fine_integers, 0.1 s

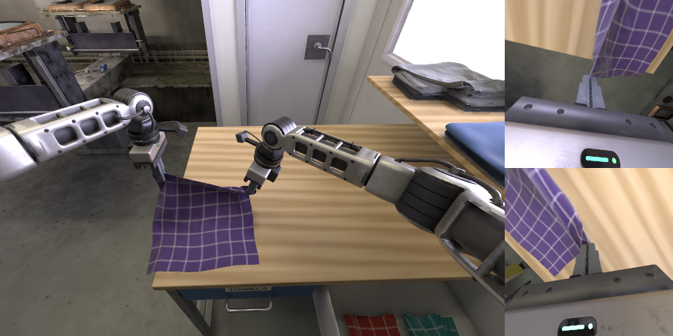R 531 1 902, 8 29 -95, 91 -41 -5, 2. L 542 255 940, -5 -1 -100, -100 -4 5, 2. Base. Head 0 43. Camera 123 0 1361, 73 0 -68, 0 -100 0
53073,55,90211,-24559,-15816,-3363,209,54207,25475,93997,22361,-21561,-451,182,0,0,0,-17,7504

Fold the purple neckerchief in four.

55378,-66,89208,-24930,-15663,-3726,0,56630,25724,92979,22556,-21752,-97,35,-1,2,1,-21,7507
